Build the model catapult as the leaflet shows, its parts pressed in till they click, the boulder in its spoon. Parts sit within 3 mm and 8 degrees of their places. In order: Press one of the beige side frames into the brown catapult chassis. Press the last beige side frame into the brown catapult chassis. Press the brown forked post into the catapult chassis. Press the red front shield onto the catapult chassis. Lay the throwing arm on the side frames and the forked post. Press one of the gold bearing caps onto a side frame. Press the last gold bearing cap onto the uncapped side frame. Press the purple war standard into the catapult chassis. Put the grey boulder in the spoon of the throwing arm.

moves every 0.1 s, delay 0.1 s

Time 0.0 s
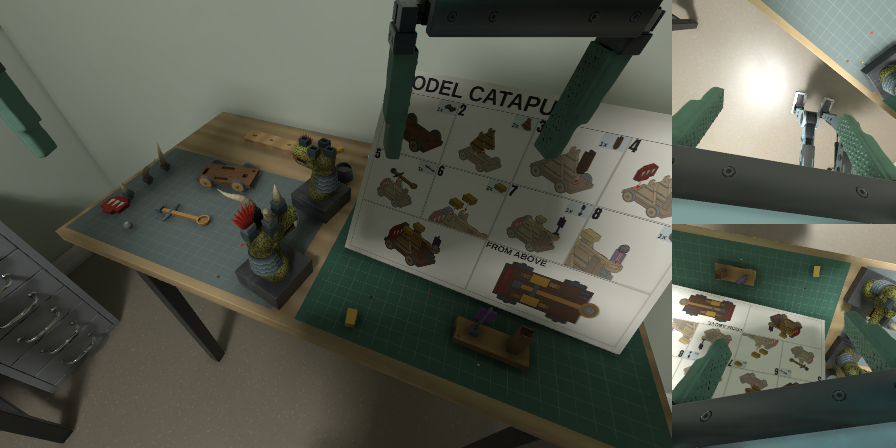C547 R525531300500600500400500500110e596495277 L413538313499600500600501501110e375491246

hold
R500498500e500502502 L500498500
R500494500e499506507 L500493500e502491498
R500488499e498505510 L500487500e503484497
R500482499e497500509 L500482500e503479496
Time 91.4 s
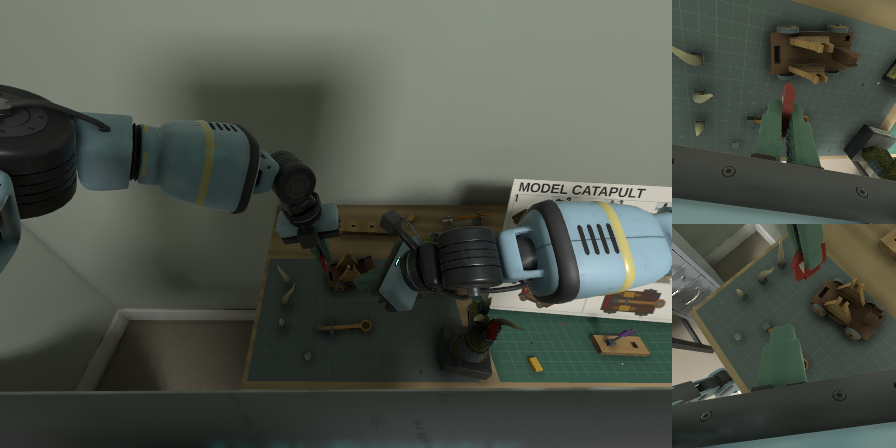C547 R512618324443576531548500587000e614553293 L493627347520598499598480504007e422537310

R522518536499498499500e499488503 L509525509499488513500
R511514536499494499500 L505525504500494507500e523523500
R504510536500492499500 L502525502500497504500e511525499
R501509536501492499500 L500521501e507519499
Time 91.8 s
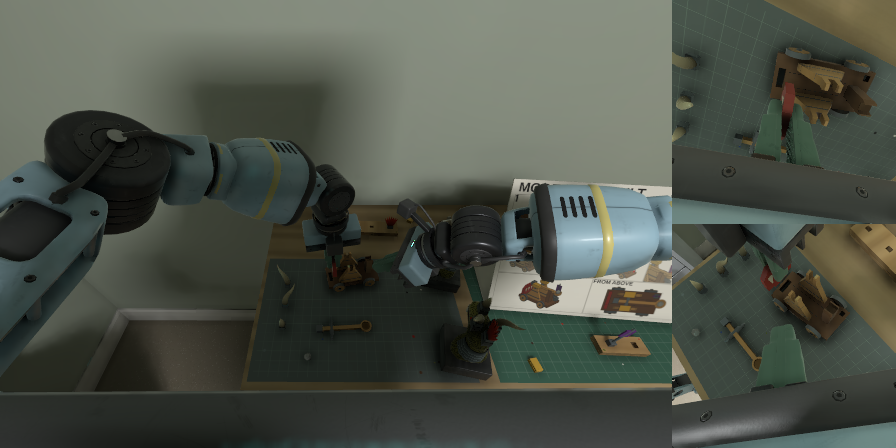C547 R520626339443577527544501590000e614549293 L496638350502600499598498519007e441544311

R499511535501492500500e484516510 L500516499e505512499
R496511529500492500500e488529505 L501510500
R494515519499494500500
R492515511500497500500 L500501500
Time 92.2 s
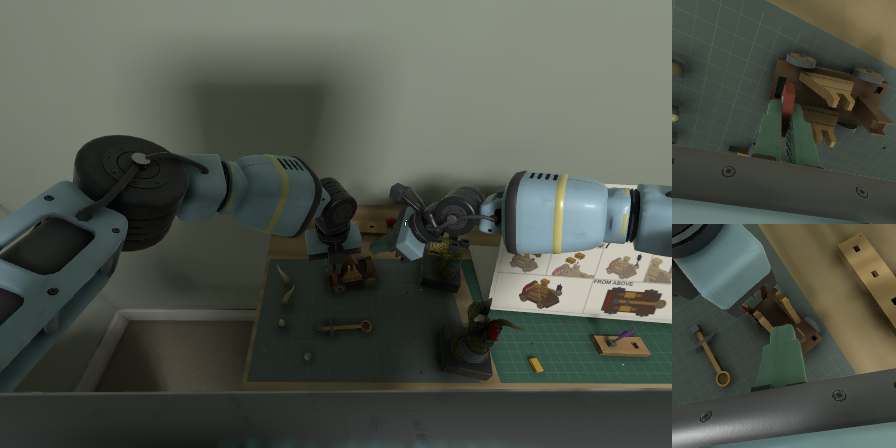C547 R520631353440577520533501594000e607553298 L497644350501600499598499520007e443551310

R492513506
R494510502
hold
R500502500
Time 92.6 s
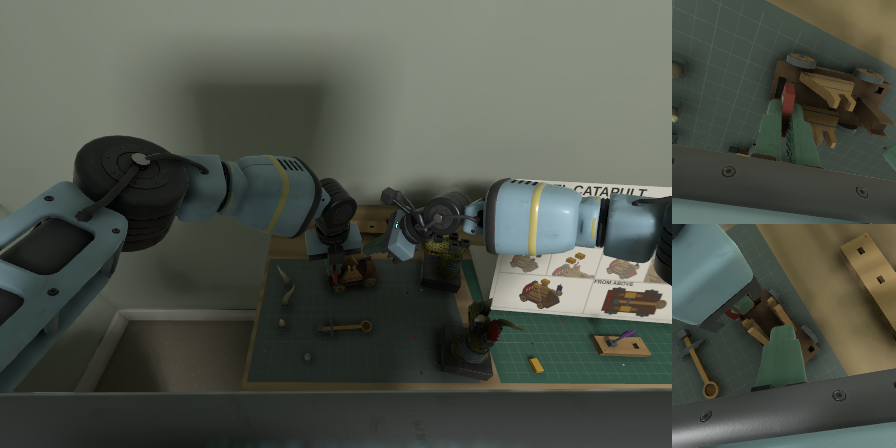C547 R517636355440577520532501595000e603559299 L497644350501600499598499520007e444551310

hold
hold
R499501499501500501500 L497502502
R498502498 L495504504500499501500
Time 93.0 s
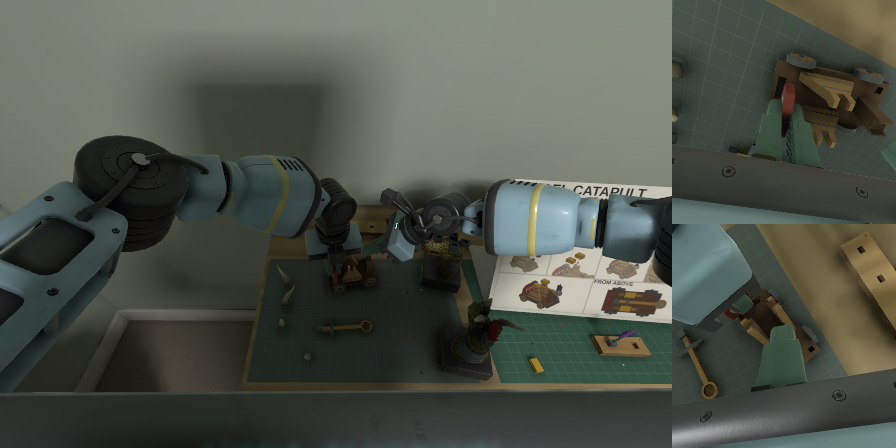C547 R517636355440577520532500595000e602559299 L496644350501600499598499520007e444551310

R497504498 L496505505
R497504498 L498505504
R499504499 L498505502
R500504500 L499505502
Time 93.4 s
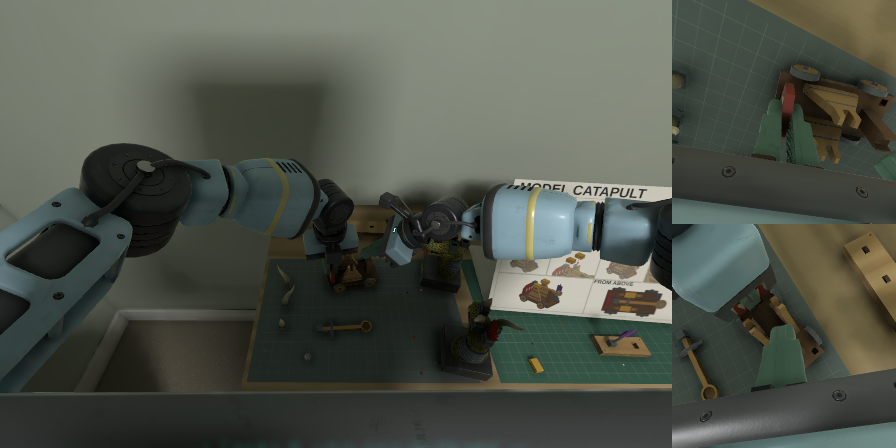C547 R516638354439577520532500595000e602560299 L495647352500600499598500521007e444553310

R500504500 L500506501
R500505500 L500507500500499500500
R500504500 L500507500
R500503500 L500508500
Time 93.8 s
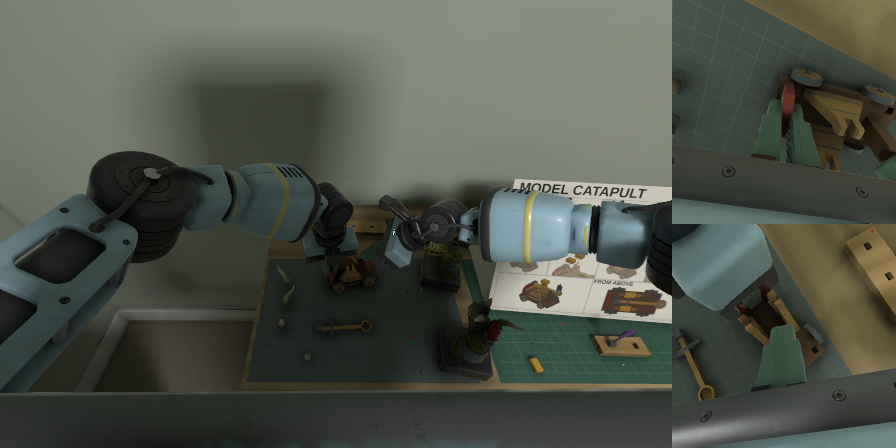C547 R516639354439577520532500595000e602561299 L494649352500600499598500522007e444555310

L501510500
L500512500
L500513500
L500512500
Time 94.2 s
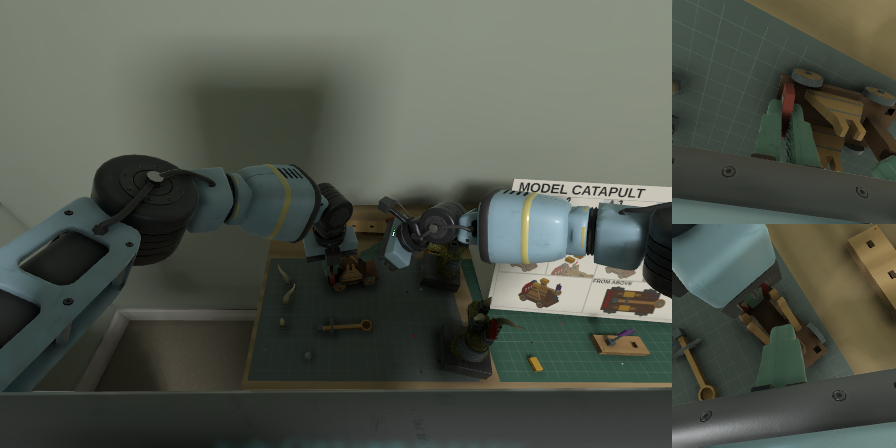C547 R516640355439577520532500595000e601562300 L495649353501600500598500522007e445556310

R501497502 L500507500
R501495502 L500503500
R500495502501500500500 L500502500
R500497501 L500501500
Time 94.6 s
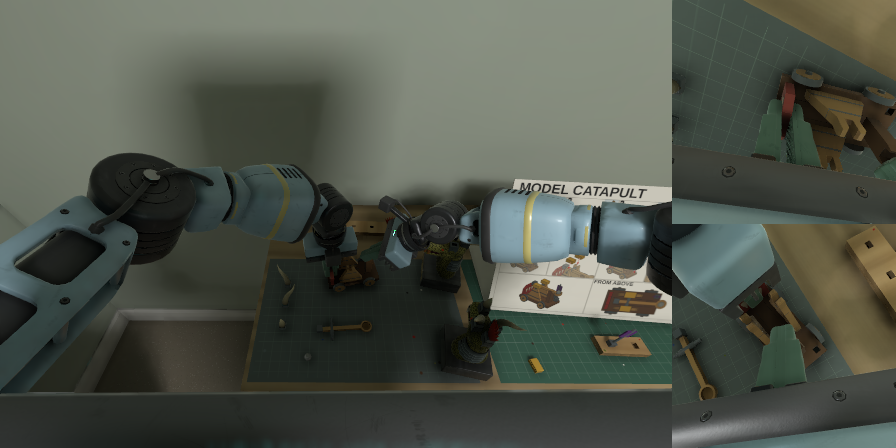C547 R516639354439577520532500595000e602561299 L494649352500600499598500522007e444555310

hold
hold
hold
L500501500500500500510
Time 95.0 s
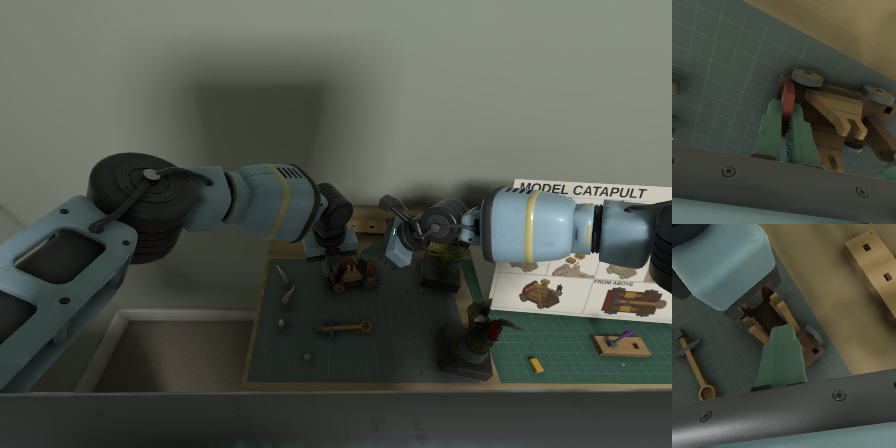C547 R516638354439577521532499595000e602561299 L495649352500600500598500522007e444555310

R500501500 L500501500500500500508
L500500500
R501499499 L500498500
R504492498 L500490500
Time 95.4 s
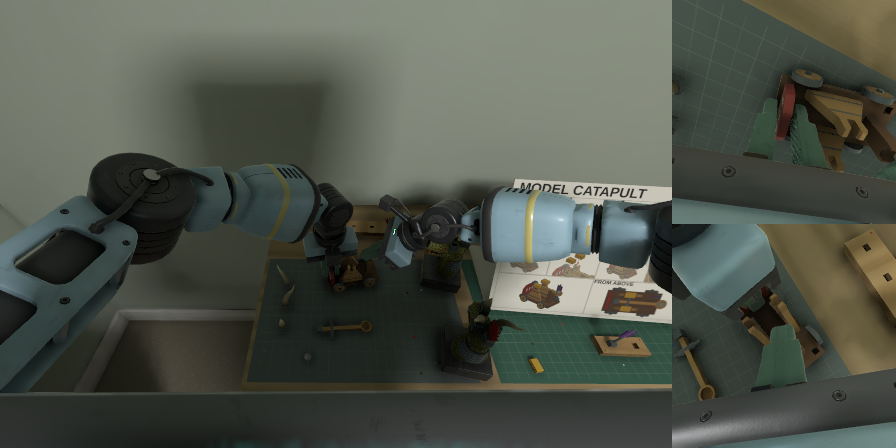C547 R516639354439577521532500595000e602561299 L495649352500600500598500522015e444555310

R506485497 L499481500e497484502
R507481494499499499500 L497472501e493477502
R506482490498498497500 L493468503e489476502
R499490484498496493500 L484472506
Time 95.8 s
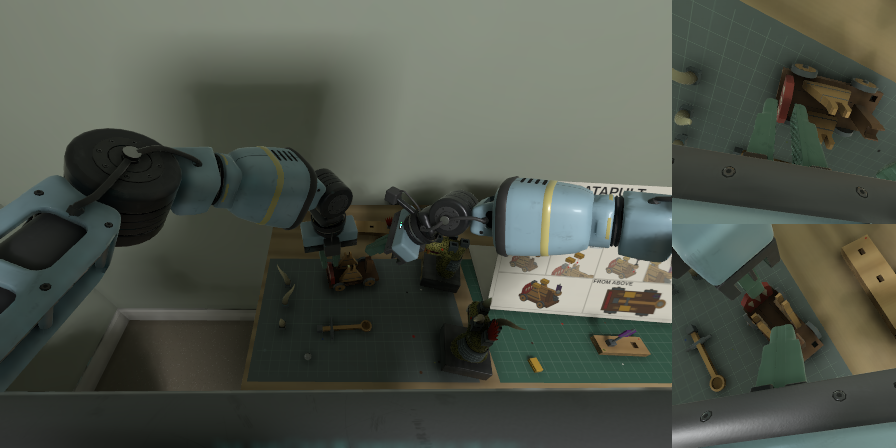C547 R518632353440577520531500595000e605557298 L494639353500600500598500522015e442549311

R492500478497493488525 L475476511
R484508469495490482500 L464478516
R480512462495487477500 L457477519
R478514457496486474500e449479522 L456477519e472486497
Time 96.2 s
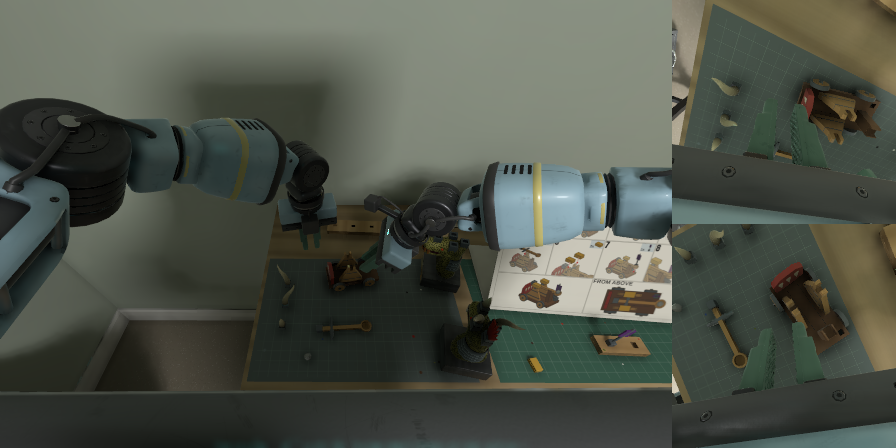C547 R514632341456589509519500598024e600549302 L481628359501600500598500522015e432541311

R478515456497486473500e440482520 L459479517500500501500
R482514462498487476500e442489515 L465482515
R486514470499489481500 L472487512
R491517481500493488500 L480491509
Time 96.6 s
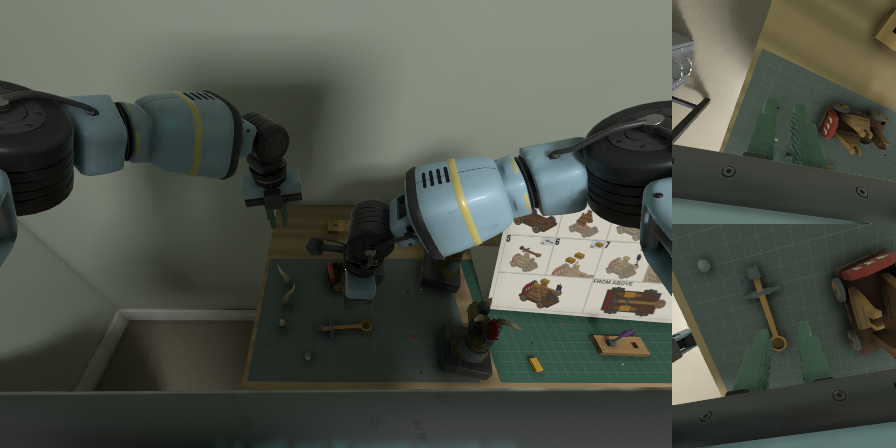C547 R506638324491600500498500600025e577542311 L465619365500600500598500522015e422536310

R495520490500497494500 L487492506
R498519496500499498500 L494496503
R500515499
R500509500
